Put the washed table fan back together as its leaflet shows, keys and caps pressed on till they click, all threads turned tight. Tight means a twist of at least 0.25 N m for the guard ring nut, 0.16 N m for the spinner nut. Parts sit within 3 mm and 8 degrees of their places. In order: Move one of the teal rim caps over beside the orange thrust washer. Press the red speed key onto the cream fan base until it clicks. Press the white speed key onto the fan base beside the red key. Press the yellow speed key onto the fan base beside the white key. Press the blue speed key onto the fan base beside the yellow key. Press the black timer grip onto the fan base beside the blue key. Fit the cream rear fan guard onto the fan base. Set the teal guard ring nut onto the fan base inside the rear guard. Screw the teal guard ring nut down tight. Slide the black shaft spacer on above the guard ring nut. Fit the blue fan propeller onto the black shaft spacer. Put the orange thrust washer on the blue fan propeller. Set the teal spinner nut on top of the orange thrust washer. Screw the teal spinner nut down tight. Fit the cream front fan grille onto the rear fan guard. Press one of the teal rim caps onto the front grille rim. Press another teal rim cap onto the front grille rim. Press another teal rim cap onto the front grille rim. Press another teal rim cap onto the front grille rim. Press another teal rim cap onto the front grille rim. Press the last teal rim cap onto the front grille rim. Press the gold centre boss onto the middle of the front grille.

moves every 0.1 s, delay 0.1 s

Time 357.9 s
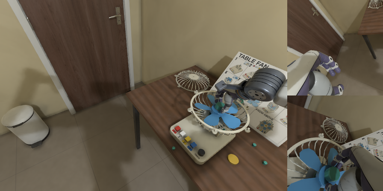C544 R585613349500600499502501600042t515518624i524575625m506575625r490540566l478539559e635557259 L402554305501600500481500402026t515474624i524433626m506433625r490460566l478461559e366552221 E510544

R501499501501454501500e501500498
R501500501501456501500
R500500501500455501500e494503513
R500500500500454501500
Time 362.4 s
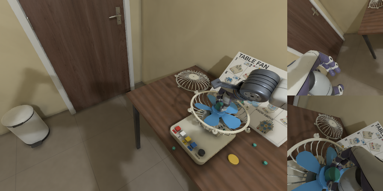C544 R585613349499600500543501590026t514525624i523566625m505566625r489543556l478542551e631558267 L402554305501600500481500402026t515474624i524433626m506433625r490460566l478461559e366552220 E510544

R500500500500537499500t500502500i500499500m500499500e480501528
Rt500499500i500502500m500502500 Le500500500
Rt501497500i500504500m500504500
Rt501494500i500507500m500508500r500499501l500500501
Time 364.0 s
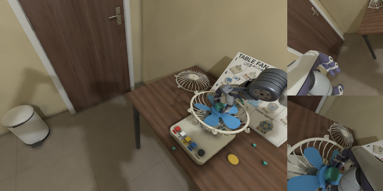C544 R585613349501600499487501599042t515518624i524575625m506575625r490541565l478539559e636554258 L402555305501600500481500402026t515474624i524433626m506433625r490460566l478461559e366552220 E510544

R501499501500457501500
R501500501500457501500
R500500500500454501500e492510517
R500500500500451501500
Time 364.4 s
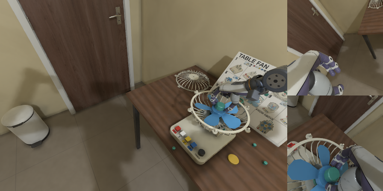C544 R585613349501600499437501578042t515518624i524575625m506575625r490540566l479539559e636555258 L402554305501600500481500402026t515474624i524433626m506433625r490460566l478461559e366552221 E510544

R499499500500446500500
R499501500500442500500
R500501501500438500500e465506549
R500503501500437500500
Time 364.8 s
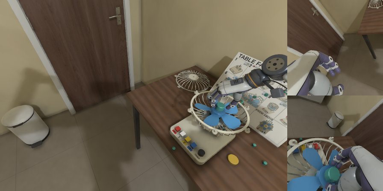C544 R585613349500600500401500511042t515518624i524575625m506575625r490540566l479539559e626561273 L402555305501600500481500402026t515474624i524433626m506433625r490460566l478461559e366552220 E510544

R500501501500436500500
R499501500500437499500t500502500i500499500m500498500e452498545
R499500499499452499500t500505500i500496500m500495500
R500499500m500495500
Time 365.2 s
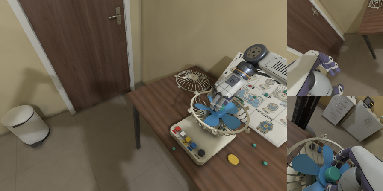C544 R585614349499600501418499443042t515519624i524575625m506575625r490540566l479539560e614561287 L402555305501600500481500402026t515474624i524433626m506433625r490460566l478461559e366552220 E510544

R502499500499493499500t500504500i500496500m500495500
R502500500500499499500t500503500i500496500m500495500
Rt500503500m500495500
Rt500504500i500496500m500495500
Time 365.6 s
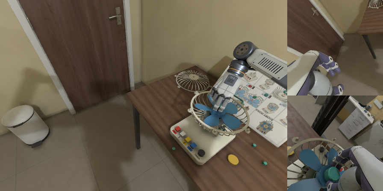C544 R585614349499600500432499427031t515524624i524570625m506569625r490540566l479539560e609560291 L402555305501600500481500402026t515474624i524433626m506433625r490460566l478461559e366552220 E510544

Rt500499500m500500499
Ri500496500m500501499
Rt500506499i500499500m500496499
Rt501512498i499497499m500493499r500500497l500500498
hold
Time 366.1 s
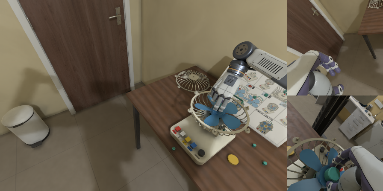C544 R585614349500600500432500426028t515524624i524567625m507567625r490540566l479539559e609560291 L402555305501600500481500402026t515474624i524433626m506433625r490460566l478461559e366552220 E510544

Rt501511498i499495499m499493498r500500497l501500497
Rt501512497r500500497l501501497
hold
Rm500493497r500500497l500500498
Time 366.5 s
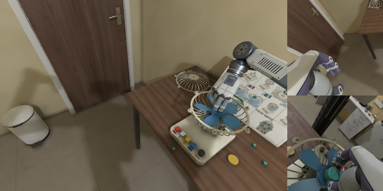C544 R585614349500600500432500426026t515526624i523567625m506566626r490540562l479540556e609560291 L402555305501600500481500402026t515474624i524433626m506433625r490460566l478461559e366552220 E510544

Ri499494498r500500497l500500498
Rt502513497l500500498
R500500500500507500500m500492497r500501497l500501498
R500501500500527500500l500501498e521499483
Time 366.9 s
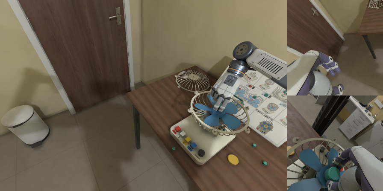C544 R585614349500600500431500428026t515526624i523567625m506566625r490540558l478540553e609560291 L402555305501600500481500402026t515474624i524433626m506433625r490460566l478461559e366552220 E510544

R501501500500548500500t501514496
R501500500500560500500t501516496i499493498m500492497r500501499l500501499
R501500500500563500500l500501499e545501452
R501501500501564500500m500491497r500502499
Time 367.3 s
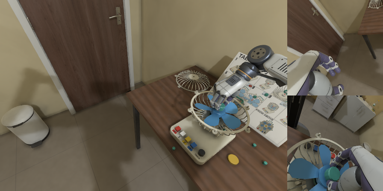C544 R585614349501600500403501477025t515526624i523567625m506566625r490541557l478541551e619560282 L402555305501600500481500402026t515474624i524433626m506433625r490460566l478461559e366552220 E510544

R500500500501563501500e536493450
R500500499501558501500
R500500500501553501500e519481466 Le501498499
R500501500501549500500
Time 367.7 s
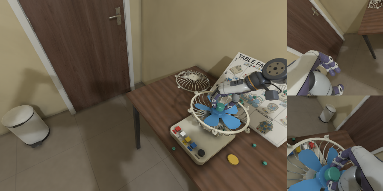C544 R585614349500600499419501559025t515526624i523567625m507566625r490543556l478542551e634557261 L402555305501600500481500402026t515474624i524433626m506433625r490460566l478461559e366552220 E510544

R500501500501545500500
R500501500500543500500
R500501500500542500500
R500501500500544500500e500508502
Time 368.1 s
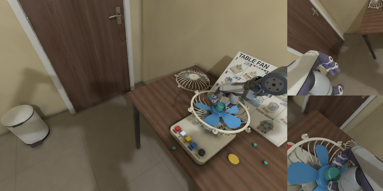C544 R585613349500600500457501590025t515526624i523567625m507566625r490543556l478542551e636551257 L402554305501600500481500402026t515474624i524433626m506433625r490460566l478461559e366551220 E510544

R500501500501545500500e498521506 Le499502502
R500501500501550500500
R500501500500555500500
R500501501500560500500
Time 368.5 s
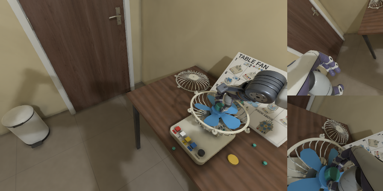C544 R585614349500600500516500599025t515526624i523567625m507566625r490543556l478542551e635556259 L402555305501600500481500402026t515474624i524433626m506433625r490460566l478461559e366552220 E510544

R500500501500562500500
R500500501500547499500
R500500501499526499500
R500500500i500494499
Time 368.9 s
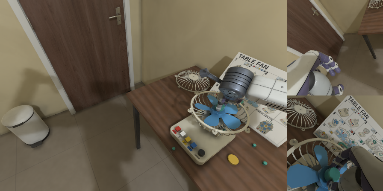C544 R585614349500600501575500567025t514525624i523566625m507565625r490543556l478542551e627559273 L402555305501600500481500402026t515474624i524433626m506433625r490460566l478461559e366552220 E510544

hold
hold
Rt502511498i499496499m499494498
R500500501500500500500t500503500i499499500m500499500
Rt500498500i500502500m500502500
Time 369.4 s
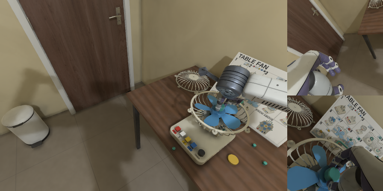C544 R585614349500600500577500564026t514525625i524566625m506566625r490543556l478542551e626559275 L402555305501600500481500402026t515474624i524433626m506433625r490460566l478461559e366552220 E510544

Rt500497500i500504500m500504500
R500501500t500494500i500507500m500508500r500500501l500500501
Rt501494500i500506500m500508500r500500503l500498504
Rt501496500i500505500r500499503l500499503
Rt501499500r500498507l501498505
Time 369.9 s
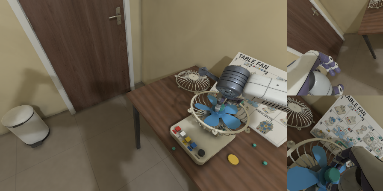C544 R585614349500600500577500564039t514519625i524573625m507573625r490543557l478541552e626559274 L402555305501600500481500402026t515474624i524433626m506433625r490460566l478461559e366552220 E510544

Rl500500503
Rr500500504l500500503
R500500500500493500500r500500502l500500502
R500500500500473500500r500500502l501499503e515495480
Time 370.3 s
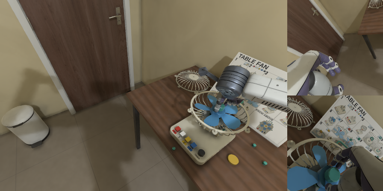C544 R585614349500600500577500564043t515518625i524575625m507576625r490541564l478540557e626559275 L402555305501600500481500402026t515474624i524433626m506433625r490460566l478461559e366552220 E510544

R500500500500453500500l501500501
R501498499500441500500l501500501
R501497499500440501500e523495461
R501498500500445501500l500499501e515485471 Le500500499
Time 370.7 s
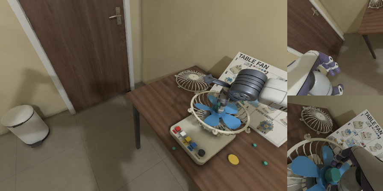C544 R585614349501600499528501596043t515518625i524575625m507576625r490541566l479540559e634557261 L402555305501600500481500402026t515474624i524433626m506433625r490460566l478461559e366552221 E510544

R500499501500452501500e508479482
R500499500501455501500
R500499500501457501500
R501499500501458501500
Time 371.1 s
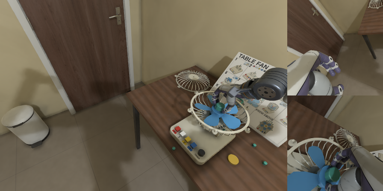C544 R585613348501600499466501594043t515518625i524575625m507576625r490541566l479539560e637552256 L402555305501600500481500402026t515474624i524433626m506433625r490460566l478461559e366553221 E510544

R501500501500457501500
R501500501500454501500
R500500501500451500500e488510523
R499500500500446500500
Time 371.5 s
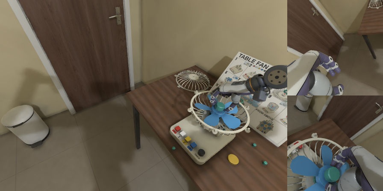C544 R585613349500600499421501561043t515518625i524575625m507576625r490541566l479539560e634557262 L402555305501600500481500402026t515474624i524433626m506433625r490460566l478461559e365552221 E510544

R499500501500441500500
R499501500500438501500
R500502501500437500500e459505550
R500503500500437500500
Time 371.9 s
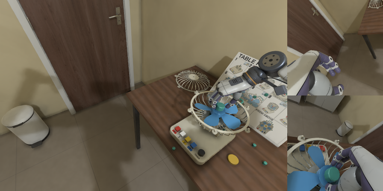C544 R585613349500600500400500500043t515518625i524575625m507576625r490541566l479539560e626560274 L402555305501600500481500402026t515474624i524433626m506433625r490460566l478461559e366553221 E510544

R500501500500437499500t500503500i500498500m500497500e452495545
R499500500499453499500t500506500i500496500m500495500
R500499500499475498500i500496500m500495500
Rt500505500i500496500m500495500
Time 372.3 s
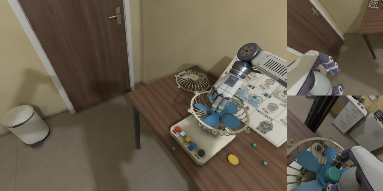C544 R585614349498600501428499431038t515521625i524573625m507573625r490541566l479539560e611560289 L402555305501600500481500402026t515474624i524433626m506433625r490460566l478461559e366553220 E510544

Rt500505500i500496500m500495500
Rt500502500i500496500m500495500
Rt501500500i500496500m500498500
Ri500496500m500500499
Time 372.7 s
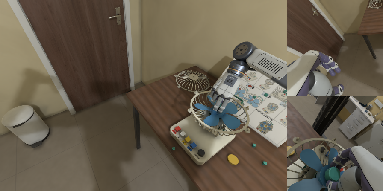C544 R585614349500600500432500426029t514525625i524568625m506568626r490541566l479539560e609560291 L402555305501600500481500402026t515474624i524433626m506433625r490460566l478461559e366553221 E510544

R500500500500500500500t501505499i499500500m500498499
Rt501517496i499496499m500493498r500500498l500501498
Rt502524493i499492497m499489496r500500497l501500497
R500500500500516500500t502522494l501500497
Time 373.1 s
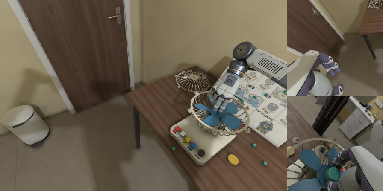C544 R585614349500600500432500426027t514526625i523567625m507567625r490541566l479539559e609560291 L402555305501600500481500402026t515474624i524433626m506433625r490460566l478461559e366553221 E510544

R500500500500537500500i499490497m499489496r500500497l501501497e528502478
R501500499500555500500t503522494r500500497l501500497 Le500500498
R501500499501561500500t503523492i498489497m500489496l500500498
R500500500501563500500t503526491i498488497m500488496r500500497l500500498
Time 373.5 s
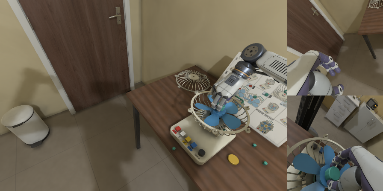C544 R585614349501600500406501466024t514527624i524567625m506566625r491541561l479540555e621559280 L402555305501600500481500402026t515474624i524433626m506433625r490460566l478461559e366552220 E510544

R500500500501562501500t504528490i498487496m500486495l500500498e539496449
R500500500501559501500i498486496r499501497l500501498
R500500500501556501500l500501498e524485462
R500500500501551500500
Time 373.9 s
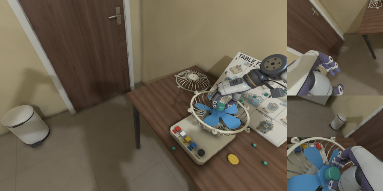C544 R585614349501600500406501534024t514528624i524567625m506566625r490541558l479540553e631558266 L402555305501600500481500402026t515474624i524433626m506433625r490460566l478461559e366552221 E510544

R499500500501546500500r500501498l500501499e510478479
R499500500501542500500
R499500500500541501500
R499501500500542501500e501501498
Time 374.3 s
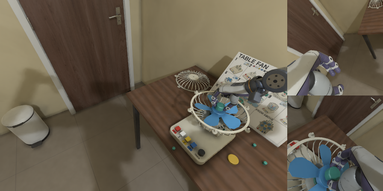C544 R585613349501600500448500586024t514527624i524567625m506566625r490542556l478541551e636550257 L402554305501600500481500402026t515474624i524433626m506433625r490460566l478461559e366552221 E510544

R500501500500542500500e500517503
R500500501500543500500e497526508 Le501497498
R500500501500545500500
R500500501500547500500
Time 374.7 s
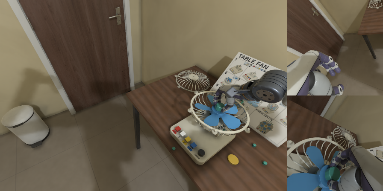C544 R585614349500600500492500600024t513528624i524566625m506566625r490542556l478541551e636555258 L402555305501600500481500402026t515474624i524433626m506433625r490460566l478461559e366552220 E510544

R500500501500547499500
R501500501500544499500t509528490i497488496r500501500
R501500501499535500500
R502501500499528500500t514528490m499485493
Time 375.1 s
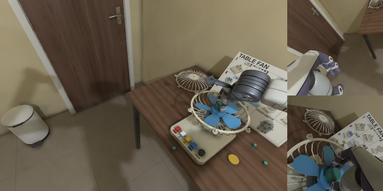C544 R585614349500600501554499584023t507528624i524565625m507567625r490542556l478541551e630558269 L402554305501600500481500402026t515474624i524433626m506433625r490460566l478461559e366551220 E510544

R502501500499524500500
R501501500500520499500t516529490
R501501500499513500500
Rt520529490
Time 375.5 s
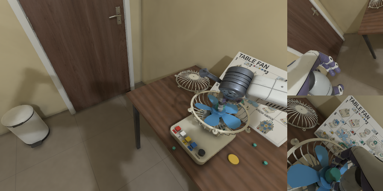C544 R585614349500600501573500568022t505528623i524564624m507567625r490543556l478541551e627559273 L402554305501600500481500402026t515474624i524433626m506433625r490460566l478461559e366551220 E510544

hold
R501501499t522529490m499484494
Rt519526492i498491498m499486495
Rt509511498i499496499m499494498
Rt500499500i500501500m500501500
Rt500497500i500503500m500503500
